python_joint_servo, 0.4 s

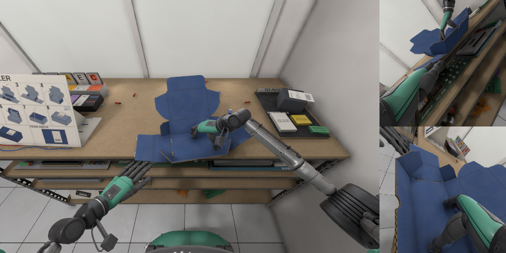R joints 36 33 -43 99 55 -63 -17, 491 -62 835, 2 2 -100, 55 84 3, 96, tips 15 -13 123, 21 104 125, 4 106 125, -12 107 121, -28 104 103. L joints -46 22 7 132 53 -28 -39, 303 200 784, 32 -17 -93, -83 43 -36, 29, tips 56 -104 74, 27 -143 97, 5 -152 104, -18 -147 96, -40 -123 85. Torso joints 280. Base. Head 0 42. Camera 119 -1 1335, 68 0 -73, 0 -100 0
right.servo_j([0.626, 0.570, -0.750, 1.724, 0.965, -1.093, -0.305])
right.gripper.move(0.096)
right.move_thumb(0.015, -0.013, 0.123)
right.move_index(0.021, 0.104, 0.125)
right.move_middle(0.004, 0.106, 0.125)
right.move_ring(-0.012, 0.107, 0.121)
right.move_little(-0.028, 0.104, 0.103)
left.servo_j([-0.795, 0.392, 0.123, 2.301, 0.917, -0.492, -0.674])
left.gripper.move(0.029)
left.move_thumb(0.056, -0.104, 0.074)
left.move_index(0.027, -0.143, 0.097)
left.move_middle(0.005, -0.152, 0.104)
left.move_ring(-0.018, -0.147, 0.096)
left.move_little(-0.040, -0.123, 0.085)
torso.move(0.280)
base.move(0.000, 0.000, 0.000)
head.move(0.001, 0.733)

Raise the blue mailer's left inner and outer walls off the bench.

right.servo_j([0.631, 0.561, -0.762, 1.699, 0.965, -1.104, -0.312])
right.move_index(0.021, 0.106, 0.124)
right.move_middle(0.004, 0.107, 0.126)
right.move_ring(-0.013, 0.108, 0.121)
right.move_little(-0.028, 0.105, 0.102)
left.servo_j([-0.683, 0.747, 0.274, 2.304, 1.310, -0.692, -0.739])
left.gripper.move(0.030)
left.move_thumb(0.056, -0.103, 0.075)
left.move_index(0.027, -0.144, 0.097)
left.move_middle(0.004, -0.154, 0.101)
